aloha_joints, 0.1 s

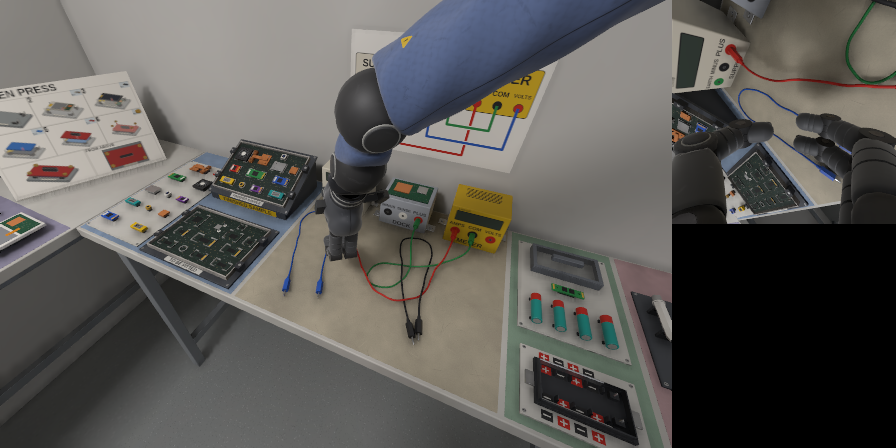R joints 133 -3 -116 123 -39 -7 -6, 559 277 86, 34 35 -88, -66 -58 -48, 24, tips 0 -24 159, 15 23 160, -15 23 160. Torso joints 564. Camera 130 39 528, 67 36 -65, 47 -88 0
[2.313, -0.059, -2.022, 2.146, -0.683, -0.117, -0.097, 0.16, 0.000, -0.024, 0.159, 0.015, 0.023, 0.160, -0.015, 0.023, 0.160, 0.564]

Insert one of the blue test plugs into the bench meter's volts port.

[2.347, -0.072, -2.028, 2.165, -0.650, -0.074, -0.385, 0.16, 0.000, -0.024, 0.159, 0.015, 0.023, 0.160, -0.015, 0.023, 0.160, 0.564]
